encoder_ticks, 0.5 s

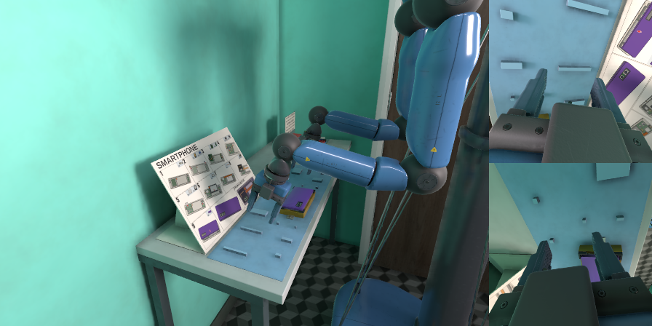R joints -10 -11 116 4 -89 105, 418 -140 864, 25 11 -96, -97 8 -24, 60. L joints 5 -8 114 1 -86 81, 457 244 871, 34 1 -94, 94 -7 34, 65. Torso joints 731. Base. Camera 210 917 1309, 37 -85 -36, -92 -38 -5
1934,1927,3365,2092,1031,3237,60,2107,1958,3341,2064,1070,2969,65,731,0,0,2048

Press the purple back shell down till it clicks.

2025,1901,3390,2048,1078,3136,60,2107,1958,3340,2064,1071,2969,65,731,0,0,2048
